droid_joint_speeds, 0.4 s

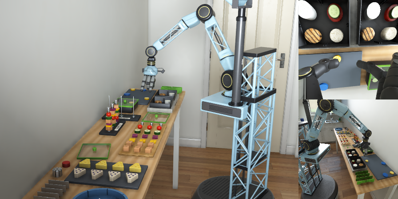R joints 18 31 39 108 -19 49 -84, 655 152 983, -3 7 -100, -41 91 8, 46, tips 0 -37 158, 30 125 157, 0 33 160, -30 124 157. Torso joints 477. Base. Camera -1099 2315 1688, 61 -75 -27, -77 -63 0

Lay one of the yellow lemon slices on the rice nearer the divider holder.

[-0.11, 0.10, -0.17, -0.22, -0.05, 0.06, 0.26, 0.71, 0.000, 0.005, -0.002, 0.000, 0.002, -0.004, 0.000, 0.000, -0.001, 0.000, 0.000, -0.002, 0.000, 0.000, 0.000, 0.000]
